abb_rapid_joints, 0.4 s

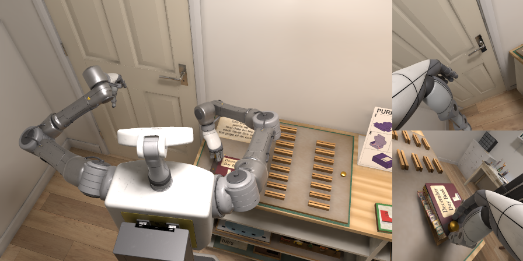R joints 70 28 -86 68 -82 101 26, 519 -100 96, 0 1 -100, -88 -47 -1, 30, tips 15 28 134, 26 73 136, 7 74 135, -11 44 71. L joints 39 69 -19 131 60 -94 55, 585 337 397, 0 0 -100, -100 0 0, 104, tips 9 10 133, 25 -112 135, 7 -113 135, -11 -113 131. Torso joints 822. Base. Camera -467 -243 1523, 61 14 -78, 15 -99 -6
T_ROB_R: MoveAbsJ [70.0,28.3,-86.3,68.4,-82.1,100.5,25.6], vmax, fine, tool0;
T_ROB_R: g_MoveTo 29.5;
T_ROB_R: Set_thumb [14.8,27.9,134.3];
T_ROB_R: Set_index [25.9,73.4,135.6];
T_ROB_R: Set_middle [7.0,73.9,135.4];
T_ROB_R: Set_ring [-10.6,43.7,71.0];
T_ROB_L: MoveAbsJ [39.4,68.6,-18.5,130.7,60.1,-94.1,54.9], vmax, fine, tool0;
T_ROB_L: g_MoveTo 103.7;
T_ROB_L: Set_thumb [8.8,9.9,133.1];
T_ROB_L: Set_index [24.9,-112.5,134.8];
T_ROB_L: Set_middle [6.5,-112.6,135.3];
T_ROB_L: Set_ring [-11.4,-113.2,131.3];
Set_torso [822.1];
Set_base [0.0,0.0,0.0];

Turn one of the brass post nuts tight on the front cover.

T_ROB_R: MoveAbsJ [79.9,25.7,-99.1,82.8,-98.4,98.4,-6.0], vmax, fine, tool0;
T_ROB_R: g_MoveTo 29.4;
T_ROB_R: Set_thumb [15.2,28.0,134.4];
T_ROB_R: Set_middle [7.0,74.0,135.4];
T_ROB_R: Set_ring [-10.6,43.7,71.1];
T_ROB_L: MoveAbsJ [39.6,68.5,-18.5,130.8,60.2,-94.2,55.0], vmax, fine, tool0;
Set_torso [821.2];
Set_base [0.0,0.1,0.0];
